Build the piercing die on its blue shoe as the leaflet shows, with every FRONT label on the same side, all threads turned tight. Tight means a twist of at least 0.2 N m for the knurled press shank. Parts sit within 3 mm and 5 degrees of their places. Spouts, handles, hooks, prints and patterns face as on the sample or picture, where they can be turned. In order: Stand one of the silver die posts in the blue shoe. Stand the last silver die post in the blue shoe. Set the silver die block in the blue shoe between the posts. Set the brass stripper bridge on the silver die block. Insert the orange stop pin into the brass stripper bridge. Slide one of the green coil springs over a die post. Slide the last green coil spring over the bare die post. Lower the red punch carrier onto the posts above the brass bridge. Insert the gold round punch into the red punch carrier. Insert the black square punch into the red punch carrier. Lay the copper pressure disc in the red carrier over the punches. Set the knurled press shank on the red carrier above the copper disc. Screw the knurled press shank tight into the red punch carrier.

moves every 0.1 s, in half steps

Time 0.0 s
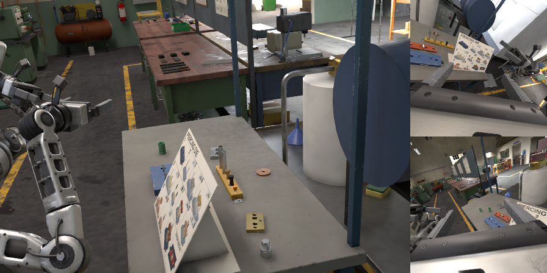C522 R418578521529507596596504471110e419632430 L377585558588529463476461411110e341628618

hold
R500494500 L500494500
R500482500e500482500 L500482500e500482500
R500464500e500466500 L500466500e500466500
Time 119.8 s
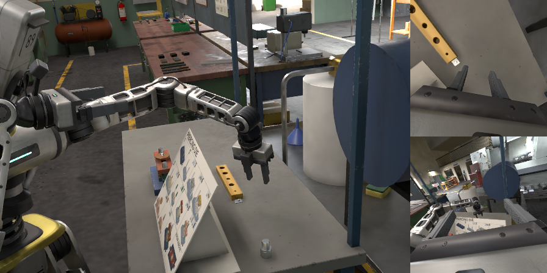C522 R450559459583507556556505417110e389614387 L529655538513597519581500441047e466589567

B491500428
B491500432
B492500438
B493501444
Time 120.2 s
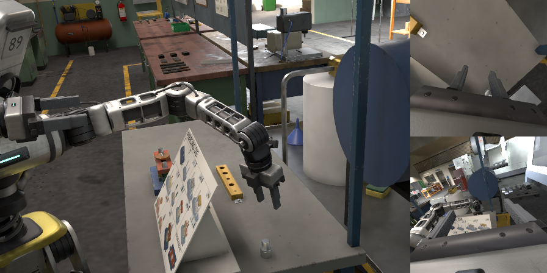C522 R436559442594507535534504406110e364614386 L532655499517597515564500423047e477589546

B494501452
L500500503 B495500459
B496500468
B497500477
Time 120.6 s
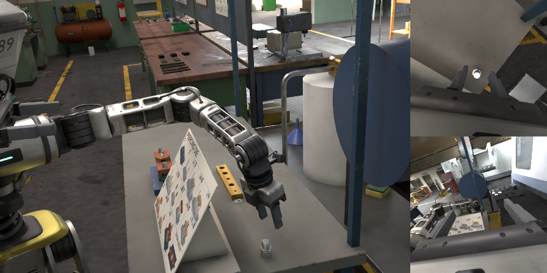C522 R428559434597507522522505403110e349614388 L530655479519597512554500416047e481589532

B498500486
R503500503 L502502504
L500500503
hold
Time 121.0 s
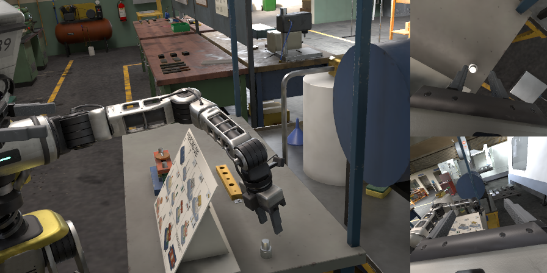C522 R426559433598507520519504402110e346614389 L529655476519597512552500414047e482589530

hold
hold
hold
Le500490497
Le499480494
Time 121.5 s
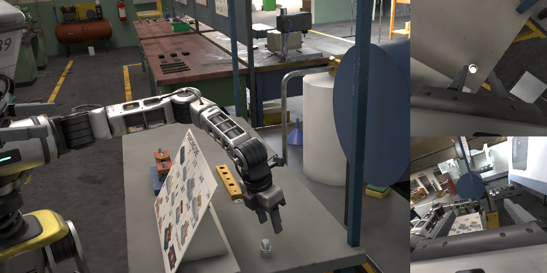C522 R426559433598507520519504402110e346614389 L529655476519597512552500414047e482588530

Le499476492
Le498476493
Le497476495
Le498474490
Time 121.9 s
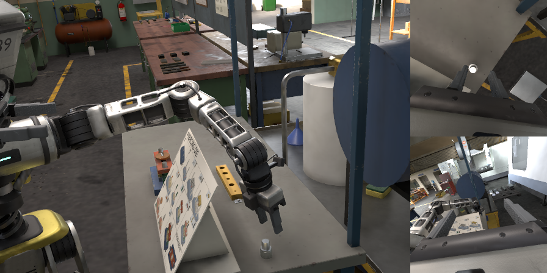C522 R426559433598507520519505402110e346614389 L529655476520597512552500414047e481583528

Le497474487
hold
hold
hold
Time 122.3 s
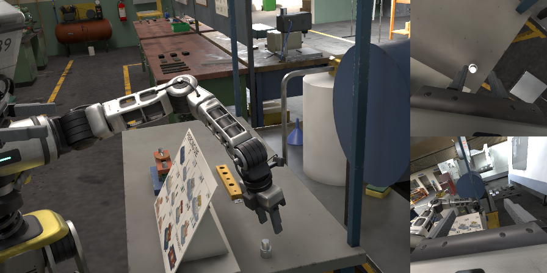C522 R426559432598507520519505402110e346614389 L529655476519597512552500414047e481579527

L499502502499490502500
L495504503496478505500e503510500
L493504505492464509500e503522505
L492506504490454512500e502530510
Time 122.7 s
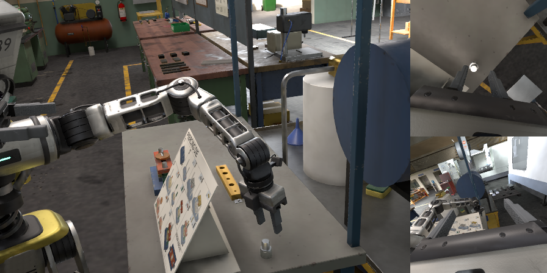C522 R426559432598507520519505402110e346614389 L528656476514598511565500424047e481582527

L492506504487448513500e504534511
L490506502486446511500e500532518
L492514504485448509500e500524516
L493522502487454507500e500516513
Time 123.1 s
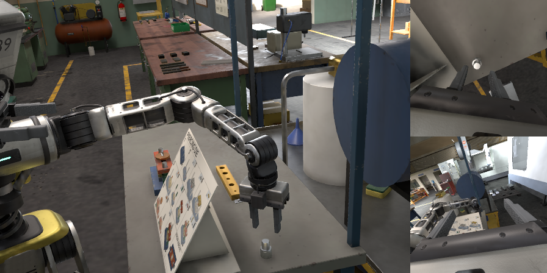C522 R426559433598507520520504402110e346614389 L526657477503600505587500451047e482588530

L496528499492472504500e499512507
L499532502496488502500
L500522500
hold
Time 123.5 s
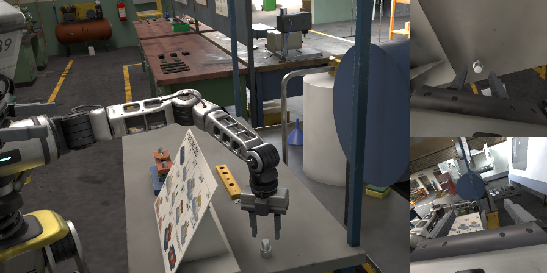C522 R426559433598507520519505402110e346614389 L526663477500600500595500468047e482590531

hold
hold
L500514500
L497528500
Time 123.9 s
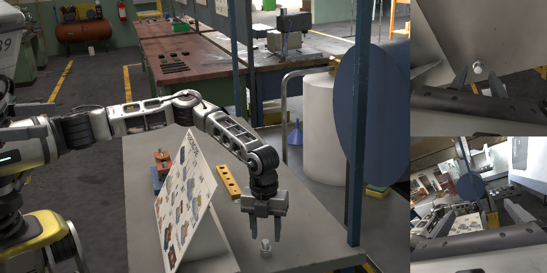C522 R426559433598507520519504402110e346614389 L526665477500600500595500468047e482591531

L497536500
L500538500
L500534500
L498528499
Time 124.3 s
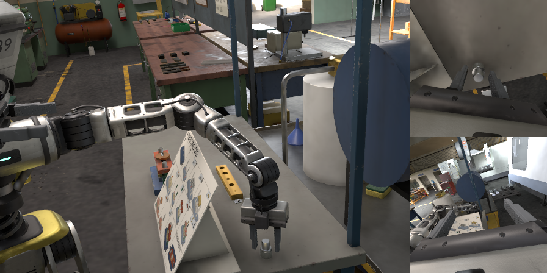C522 R426559433598507520519505402110e346614389 L526673477500600500595500468047e482593529

L498524499
L500520500
hold
L500502500
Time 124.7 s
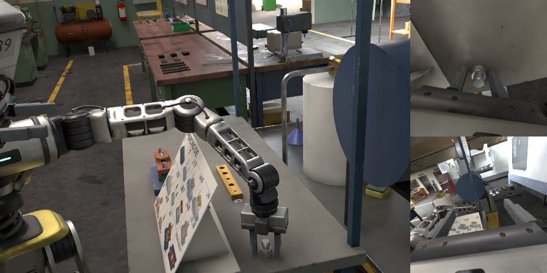C522 R426559433598507520519505402110e346614389 L525677477500600500595500468047e482594528

L500500500500500500460
L500500500500500500460
L500500500500500500460
L500500500500500500490
L500500500500500500490
L500500500500500500490
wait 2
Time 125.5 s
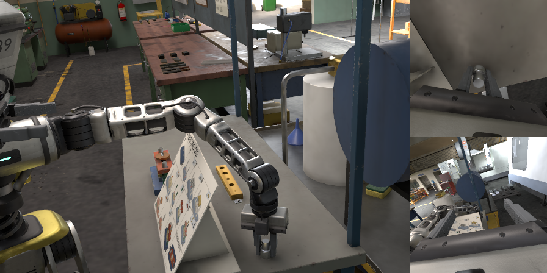C522 R426559433598507520519505402110e346614389 L525677477500600500595500468028e482594527

L500484500
L503466500
L507444498
L514430496
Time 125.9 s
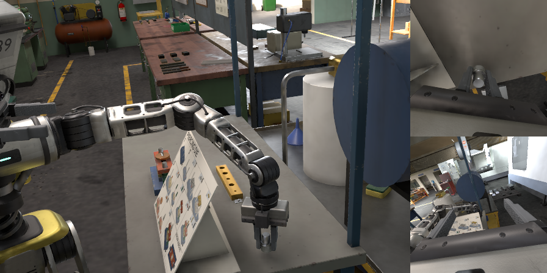C522 R426559433598507520519505402110e346614389 L526670477500600500595500468028e482592529

L526424490
L538424485
L545432483
L547446484
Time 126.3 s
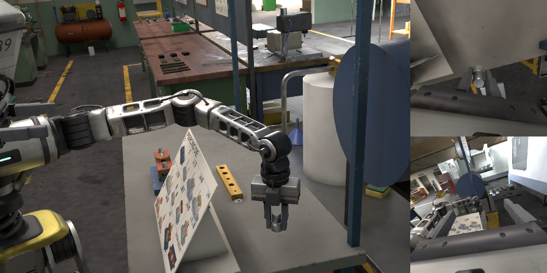C522 R426559433598507520519505402110e346614389 L534654474500600500595500468028e483588524

L536462488
L525476492
L514486496
hold
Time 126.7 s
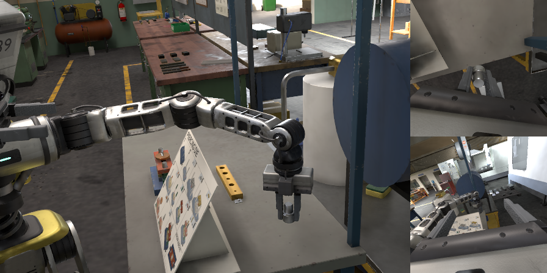C522 R426559433598507520519505402110e346614389 L540648472500600500595500468028e483587516

hold
hold
B497500504
B487500515
B473499531
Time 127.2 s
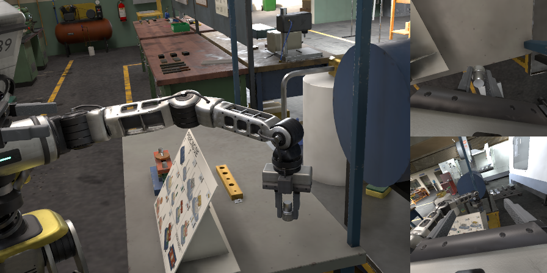C522 R427560435597507522521505402110e347614390 L539648476500600501595501469028e481587520

R498498509 L498498509 B460498547
B450498558
L499498504 B444497565
B442496568
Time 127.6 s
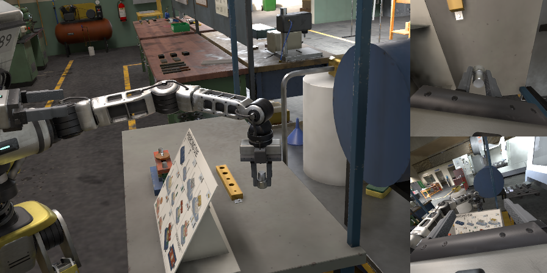C522 R424560460593507535535505406110e352614407 L529648517500600500599500483028e463587557

R497498500 B444496567
B449497561
B457498551
B469499538
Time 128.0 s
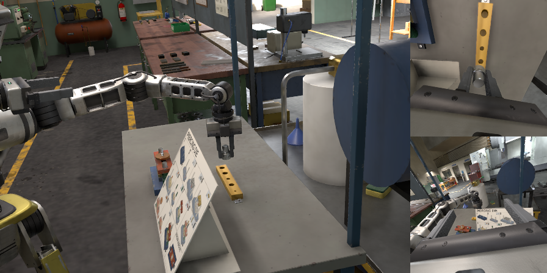C522 R413559496584507554554504416110e354614425 L504648574500600500600500505028e435587594

B482499522
R504502493 L502500494
L504500493
hold
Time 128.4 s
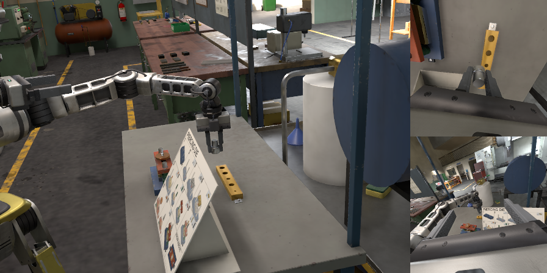C522 R410559501582507557557504418110e354614429 L498648583500600500600500508028e428587601

hold
hold
hold
hold
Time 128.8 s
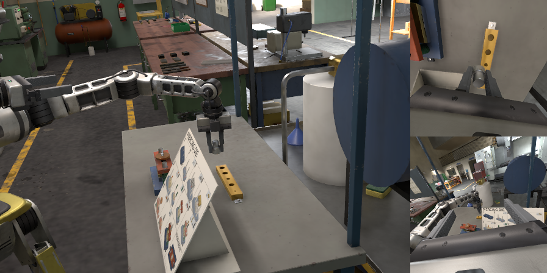C522 R410559501582507557557505418110e354614429 L498648583500600500600500508028e429587600

L481496505500504500500
L456492510500510500500
L431486516500518500500
L412482519500522500500
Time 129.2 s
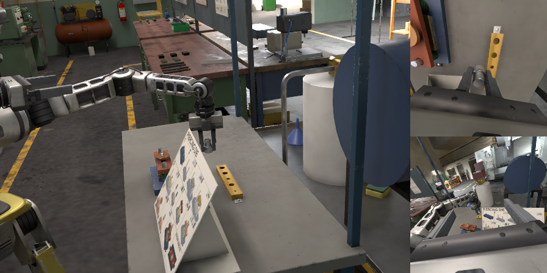C522 R410559501582507557557505418110e354614429 L492647584500600500600500503028e422587611

L400482522499524502500
L394482522499526502500
L394482522500526500500
L397482522502526501500
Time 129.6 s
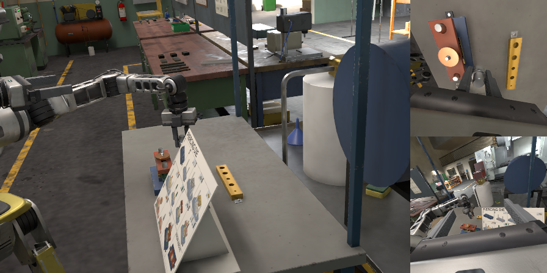C522 R410559501582507557557505418110e354614429 L467643589501600500598499482028e406594629

L408490521500524503500
L424502518500520503500
L453516510500512503500
L481526505e485516506
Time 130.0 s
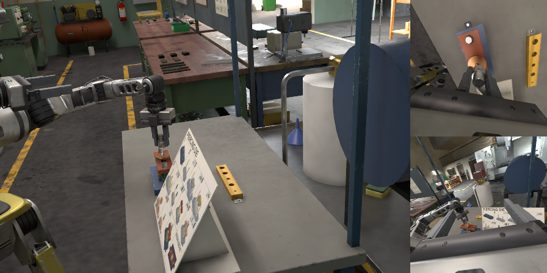C522 R410559501582507557557504418110e354614429 L451643593500600500595500468028e395600636

L496522502
hold
hold
hold
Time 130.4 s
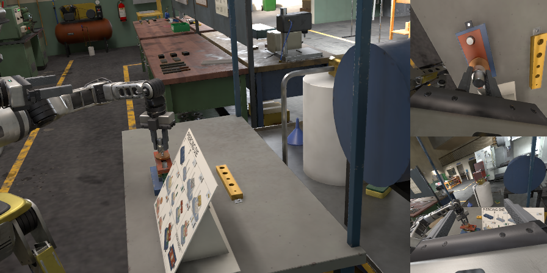C522 R410559501582507557557504418110e354614429 L450646593500600500595501468028e394602636

hold
hold
L501498498
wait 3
L500504500
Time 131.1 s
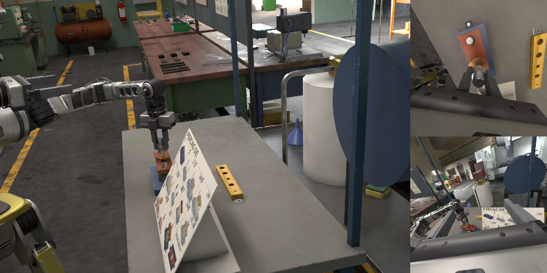C522 R410559501582507557557504418110e354614429 L451646593500600500595501468028e394602636

L500510500501500498500
L500512500
L500512500
L500510500
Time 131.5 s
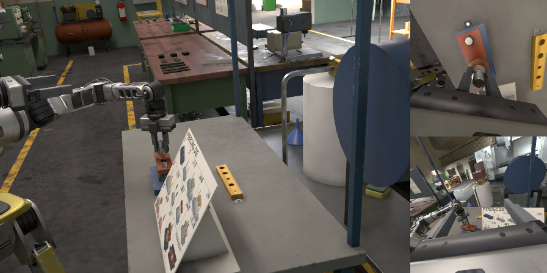C522 R410559501582507557557504418110e354614429 L451648593500600501595500468028e394602637

L500510500
hold
hold
hold
L500504500500546500500
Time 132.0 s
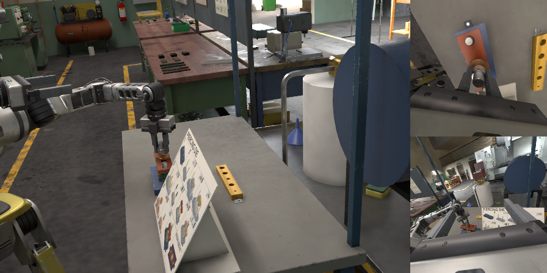C522 R410559501582507557557504418110e354614429 L450649593500600501595500468028e394602637

L500504500500590500500
L500506500500606500500e501500498
L500506500502608501500
L500506500502608501500
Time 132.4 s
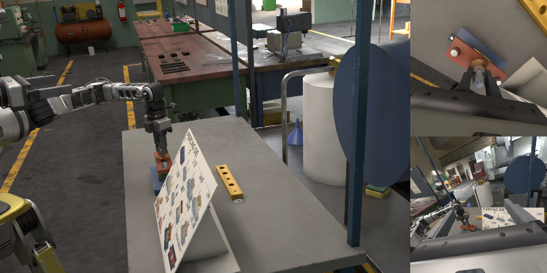C522 R410559501582507557557504418110e354614429 L450649593500600501549500413028e394601637

L500506500502610501500e501502498
L500506500502610501500
L500506500502608501500
L501506498502608501500e504498498
